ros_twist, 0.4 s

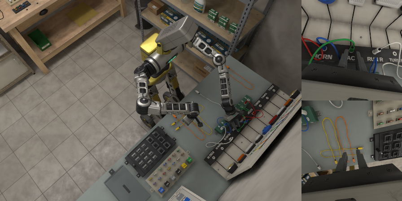R 471 -210 1028, 0 0 -100, 0 -100 0, 28. L 708 31 911, 69 -11 -71, -15 -99 0, 22. Base. Camera 726 -736 2469, -34 29 -89, 71 70 -5

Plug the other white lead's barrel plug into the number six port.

right_twist: {linear: {x: 0.000, y: 0.000, z: 0.000}, angular: {x: 0.00, y: 0.00, z: 0.00}}
right_gripper: {position: 0.028}
left_twist: {linear: {x: -0.168, y: 0.026, z: 0.161}, angular: {x: 0.02, y: 0.19, z: 0.01}}
left_gripper: {position: 0.028}
cmd_vel: {linear: {x: 0.000, y: 0.000}, angular: {z: 0.000}}
